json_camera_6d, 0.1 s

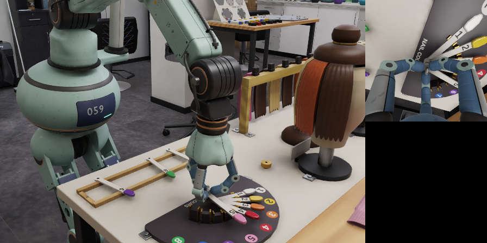R 50 151 758, -3 91 40, 59 34 -73, 11, tips 0 -12 133, 13 7 132, -12 6 133. Base. Camera 448, 1 -93 -36
{"arm": {"position": [0.050, 0.151, 0.758], "rotation": [0.804, -0.216, 0.554, 0.593, 0.343, -0.728], "gripper": 0.011, "thumb": [0.000, -0.012, 0.133], "index": [0.013, 0.007, 0.132], "middle": [-0.012, 0.006, 0.133]}, "base": [0.000, 0.000, 0.000]}

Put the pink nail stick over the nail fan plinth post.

{"arm": {"position": [0.050, 0.157, 0.759], "rotation": [0.804, -0.216, 0.554, 0.593, 0.342, -0.729], "gripper": 0.000, "thumb": [0.000, -0.012, 0.132], "index": [0.006, 0.006, 0.129], "middle": [-0.005, 0.005, 0.129]}, "base": [0.000, 0.000, 0.000]}
